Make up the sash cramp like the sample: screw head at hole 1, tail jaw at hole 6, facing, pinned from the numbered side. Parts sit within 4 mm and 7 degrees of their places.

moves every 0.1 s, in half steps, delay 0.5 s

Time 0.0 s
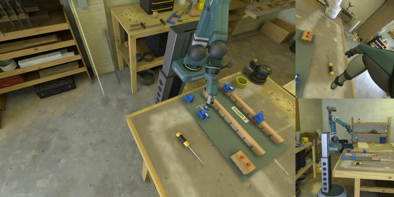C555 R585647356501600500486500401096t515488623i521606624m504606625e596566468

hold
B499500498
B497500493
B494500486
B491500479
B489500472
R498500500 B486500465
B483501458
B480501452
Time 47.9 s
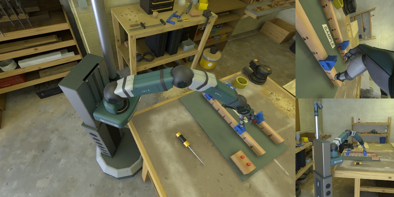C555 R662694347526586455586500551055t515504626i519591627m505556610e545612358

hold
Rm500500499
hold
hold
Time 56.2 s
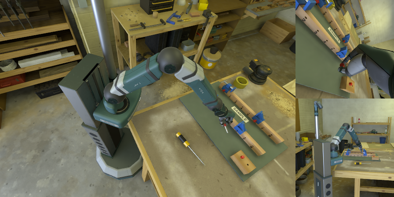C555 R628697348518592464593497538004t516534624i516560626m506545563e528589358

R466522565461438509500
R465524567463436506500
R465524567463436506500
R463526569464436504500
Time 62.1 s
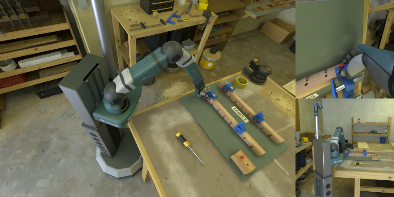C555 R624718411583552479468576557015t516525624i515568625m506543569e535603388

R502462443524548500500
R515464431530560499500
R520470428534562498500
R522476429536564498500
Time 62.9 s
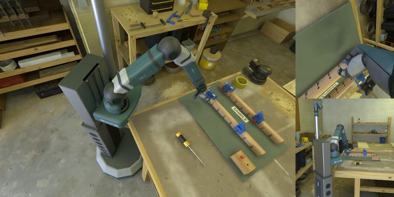C555 R621708395571557459494562578014t515527624i515567626m506543574e531594381

R522486439539560493500
R522488439541558491500t500497500i500503500
R520488440541558491500
R520490440543558491500i500502500
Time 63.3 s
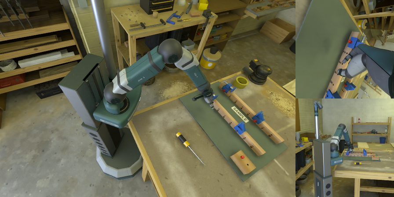C555 R625705381551569448534539585014t515527624i515567626m506543574e530592375

R520490438545558490500
R520492438545556488500
R518492438544554486500
R518494438546554486500
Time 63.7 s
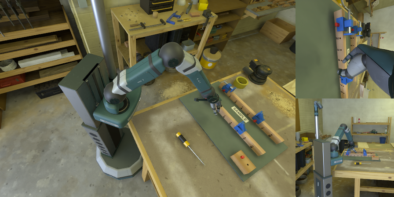C555 R629702369533582453570513570016t515525624i515569626m506543574e531592368

R516494436546552484500
R516496436546552482500
R515496435548552482500
R517498434550550481500
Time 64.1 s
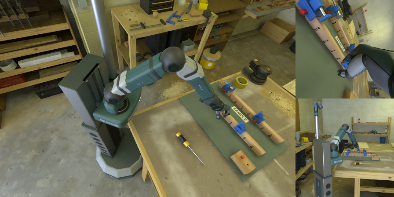C555 R633701355523593473594486530018t515524624i515570626m506543574e532593361

R517500432549548479500
R515502431549548477500
R514502429551546475500
R514504427551546475500
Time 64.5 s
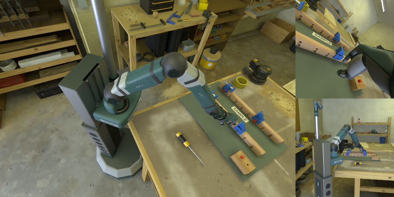C555 R637700343529596497595471485018t515524624i515570626m506543574e533594354

R515506422552544473500
R516510418552544471500
R520516413552542471500
R520520415548538472500
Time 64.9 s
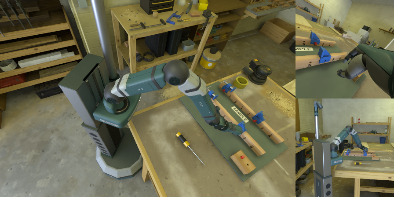C555 R641700330546587518577470444018t515524624i515570626m506543574e535599348

R517524420540532475500
R510524437527522481500
R506518462516514489500
R501512480507506495500
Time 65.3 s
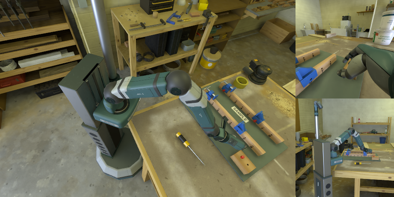C555 R645701314570566529550485414018t515524624i515570626m506543574e538606340

R500506490504502497500
hold
R500500498500500500500
hold
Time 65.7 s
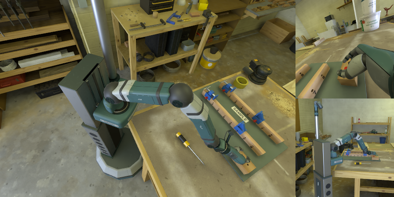C555 R649705302583549528533499406018t515524624i515570626m506543574e541615335

hold
R498514500
R498528498
R500532498
R500524498
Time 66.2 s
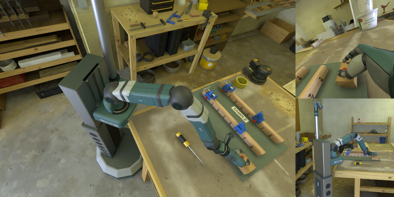C555 R649706300584547528532501405018t515524624i515570626m506543574e541617334

R498512500
hold
hold
Rt500505500i500494500
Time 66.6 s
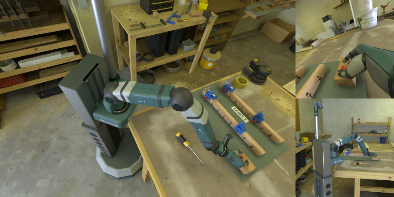C555 R648710300584547528531500405018t515524624i515570626m506543574e542620333

hold
Ri500494500
Rt500504500i501494500
Ri501494500
Rt500504500i501494500
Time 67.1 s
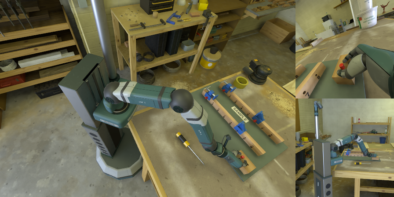C555 R648712300584547528531500405018t515524624i515569626m506543574e543621333

Rt499504500i500494500
Rt499500500i500497499
Rt500504498i501494497m500500499
Rt501509497i502490496m500500497
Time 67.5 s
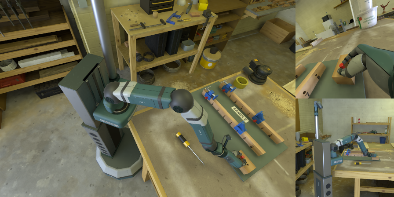C555 R648712300584547528531500405008t515530624i516561626m506543574e543621333

Rt501512496i502489496
Rm500500497
Rt501511497m500500497
Rm500500497
